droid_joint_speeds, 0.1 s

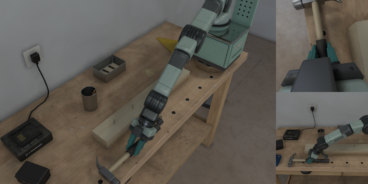R joints -13 90 -9 28 -4 32 18, 776 79 917, 53 -6 -85, -1 -100 7, 31. Camera 1289 535 1840, -57 -48 -67, -65 76 1

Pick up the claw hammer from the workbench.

[-0.58, -0.57, -0.82, 1.07, -0.01, -0.15, 0.40, 1.00]
